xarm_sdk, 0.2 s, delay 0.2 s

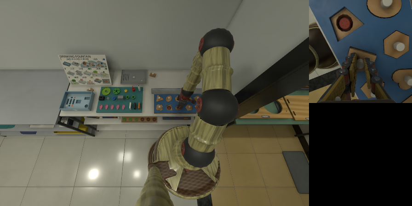R 414 -115 864, 1 0 -100, 87 -50 1, 15. Base. Camera 38 179 1866, 41 -7 -91, -17 -99 0
arm.set_servo_cartesian([414.5, -115.0, 863.8, 179.6, -0.1, 59.9])
arm.set_gripper_position(96)
base.move(0.0, 0.0, 0.0)

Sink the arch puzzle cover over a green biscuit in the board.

arm.set_servo_cartesian([414.6, -114.5, 855.2, 179.5, 0.0, 59.9])
arm.set_gripper_position(162)
